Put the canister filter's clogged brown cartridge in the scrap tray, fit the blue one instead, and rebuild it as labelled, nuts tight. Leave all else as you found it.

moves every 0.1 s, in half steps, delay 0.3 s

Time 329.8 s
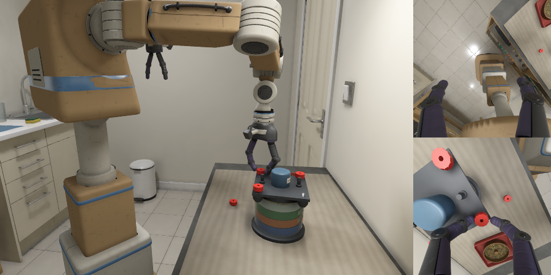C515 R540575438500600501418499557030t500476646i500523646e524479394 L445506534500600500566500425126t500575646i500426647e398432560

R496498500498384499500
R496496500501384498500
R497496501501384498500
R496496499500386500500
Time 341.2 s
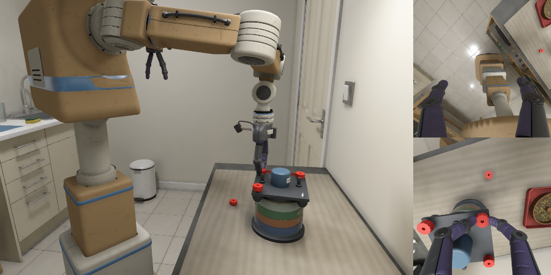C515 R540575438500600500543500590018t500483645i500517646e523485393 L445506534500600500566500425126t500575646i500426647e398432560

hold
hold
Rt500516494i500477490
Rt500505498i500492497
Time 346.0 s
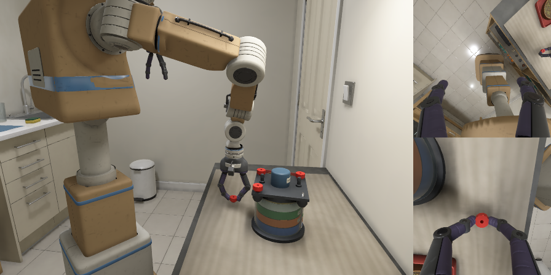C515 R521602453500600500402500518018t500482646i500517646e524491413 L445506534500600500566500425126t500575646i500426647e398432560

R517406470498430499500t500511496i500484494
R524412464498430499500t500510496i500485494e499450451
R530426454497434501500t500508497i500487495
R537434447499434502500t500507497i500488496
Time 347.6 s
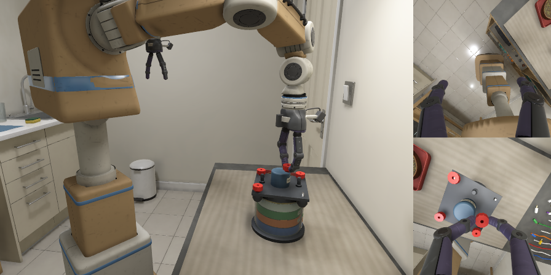C515 R554562407499600500526501404019t500482646i500517647e518469375 L445506534500600500566500425126t500575646i500426647e398432560

R501520492t500506498i500491497
R498510499i500492498
R497504501t500505498i500493498
Ri500494498
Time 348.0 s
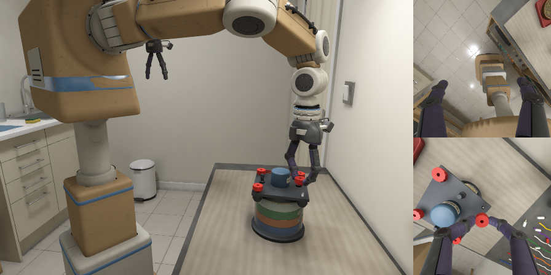C515 R558568402500600500538500407020t500481646i500517647e518473376 L445506534500600500566500425126t500575646i500426647e398432560

Rt500504499
Ri500494498
hold
hold
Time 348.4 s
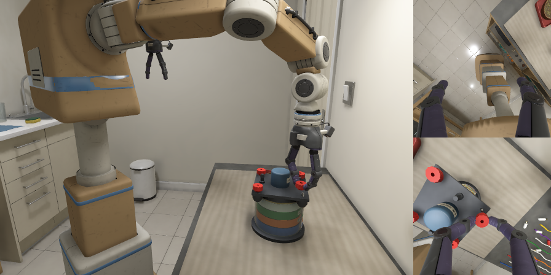C515 R558570402500600500538500407020t500482646i500518647e518473376 L445506534500600500566500425126t500575646i500426647e398432560

hold
R497496501t500503499i500496499
R501500503
R503502503
R503502503i500496499
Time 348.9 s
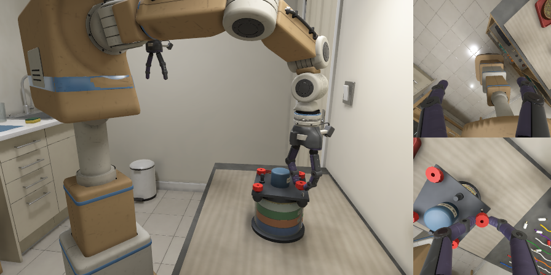C515 R558570402500600500538500407020t500481646i500518647e518473376 L445506534500600500566500425126t500575646i500426647e398432560

R503504503t500502499i500497499
R499506502
R497504501
R497502501t500504499i500494498
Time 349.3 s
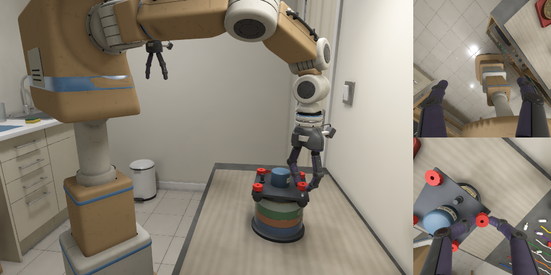C515 R560571403500600500538500407020t500481646i500518647e519474378 L445506534500600500566500425126t500575646i500426647e398432560

R498502499t500506498i500491497
R496502499i500490497
R496502500t500506498
R496502500i500491497
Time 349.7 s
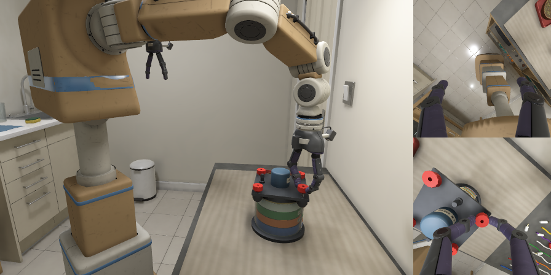C515 R560573403500600500538500407020t500481646i500518647e520474379 L445506534500600500566500425126t500575646i500426647e398432560

R496502500i500492497
R496500500t500505499i500493498
R496500500
Rt500504499
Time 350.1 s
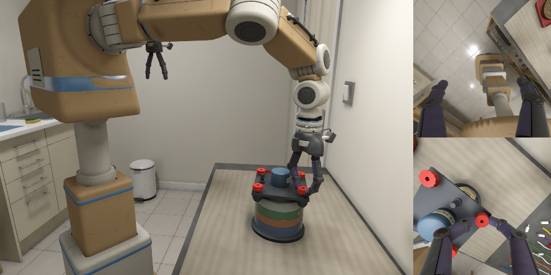C515 R560574403500600500538500407019t500482646i500517647e520475379 L445506534500600500566500425126t500575646i500426647e398432560

Ri500495499
Rt500503499i500496499
R496498499t500502499
R496498499500524500500t500505498i500491497
R496498500500568500500t500510496i500485494
R496498500500600500500t500513495i500480492
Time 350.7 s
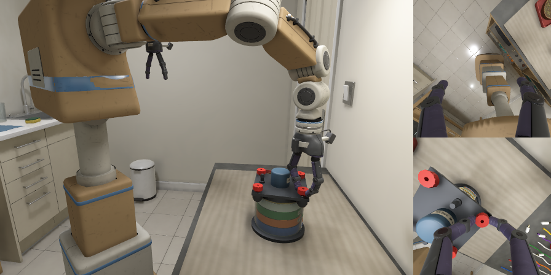C515 R560575403500600500538500407020t500482646i500518647e520475380 L445506534500600500566500425126t500575646i500426647e398432560

R496498500500612500500t500513495
R496496500500614500500
R495496502500614500500
R495498502502612501500
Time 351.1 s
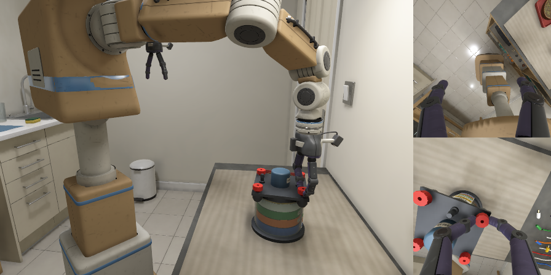C515 R560575403500600500486500401018t500482645i500517646e520477379 L445506534500600500566500425126t500575646i500426647e398432560

R495498502502610501500
R495496502500614500500e504506506
R495496502500610500500
R496498505500612500500
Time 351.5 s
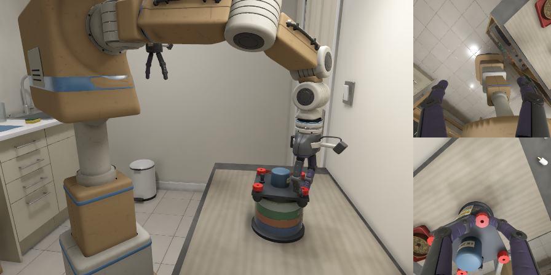C515 R560575403500600500417500445018t500482645i500517646e519479378 L445506534500600500566500425126t500575646i500426647e398432560

R497498503502612501500
R497498503502612501500
R497498503500614500500
R497498503500614500500e505502508
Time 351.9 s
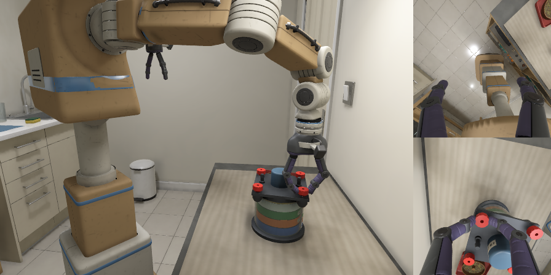C515 R560575403500600500403500524018t500482646i500517646e519480378 L445506534500600500566500425126t500575646i500426647e398432560

R499498504502612501500
R499498504502612501500
R497498503500614500500
R499498504500614500500
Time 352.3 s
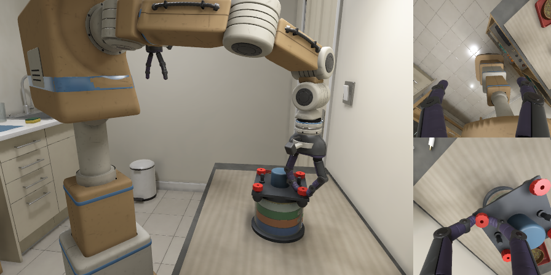C515 R560575403500600500452500588018t500482646i500517646e519481378 L445506534500600500566500425126t500575646i500426647e398432560

R499498502500612500500
R497498501502610501500
R497498501500610500500
R497498501500610500500
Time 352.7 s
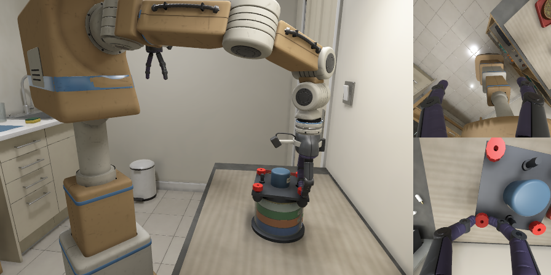C515 R560575403500600500534500594018t500482646i500516646e519483378 L445506534500600500566500425126t500575646i500426647e398432560

R497498501500612500500
R497498501500612500500e504502508
R497498501500614500500
R497498501501588498500
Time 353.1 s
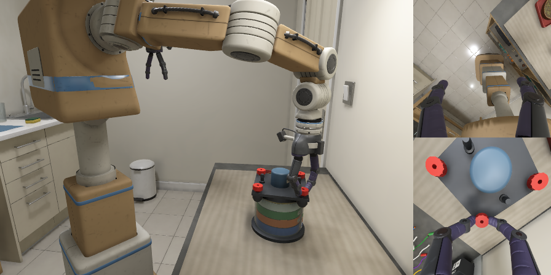C515 R560575403500600500592500539018t500482646i500517646e518485378 L445506534500600500566500425126t500575646i500426647e398432560

R496498500501542498500
hold
hold
Rt500510497i500486495
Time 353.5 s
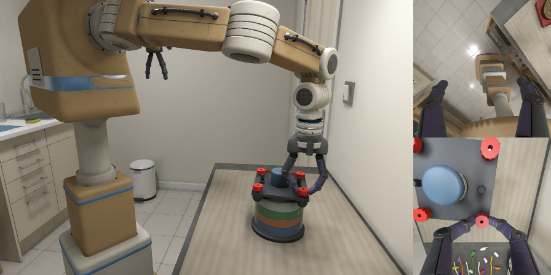C515 R560575403500600500596500471018t500482646i500517646e518485377 L445506534500600500566500425126t500575646i500426647e398432560

R497498501500496500500t500503499i500495499
R497498501500486500500t500499500i500501500
R496498500500470500500t500497500i500503500
R496498500500438500500t500496500i500504500
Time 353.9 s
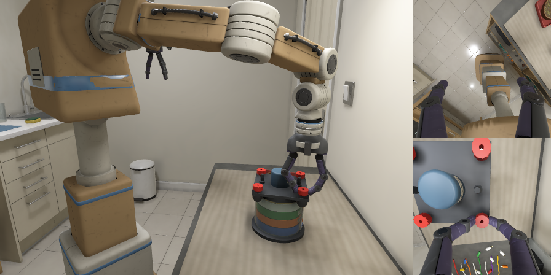C515 R560575403500600500595500470019t500482646i500517646e518485377 L445506534500600500566500425126t500575646i500426647e398432560

R497498501500408500500
R497496501501396498500t500499500
R496496500501394498500i500502500
R496496500501394498500t500499500
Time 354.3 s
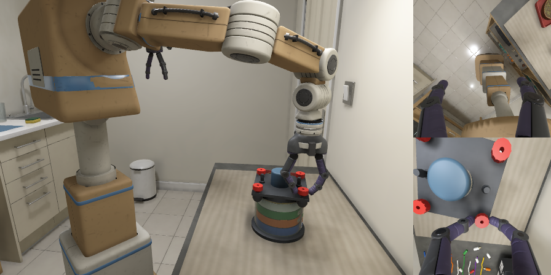C515 R560575403500600500599500512027t500478646i500521647e518484378 L445506534500600500566500425126t500575646i500426647e398432560

R496496500500394500500t500499500
R496496499498394499500e504492508
R498496499501394498500
R496496499500396500500
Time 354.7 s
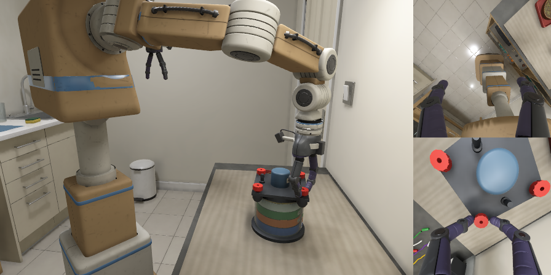C515 R560575403500600500561500579029t500477646i500523647e518484378 L445506534500600500566500425126t500575646i500426647e398432560

R496496500500392500500
R496496500501392498500
R496496500501392498500
R497496501499394497500e504490508
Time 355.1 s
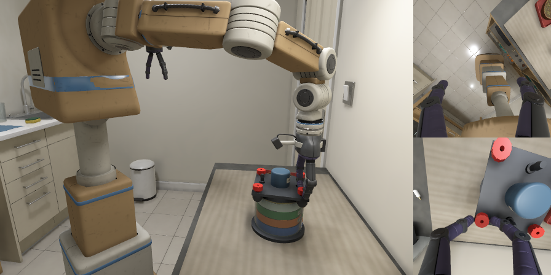C515 R560575403500600500487500599030t500477646i500523647e519482378 L445506534500600500566500425126t500575646i500426647e398432560

R497496501498394499500
R496494500500394500500
R496496499500394500500
R496496499501394498500
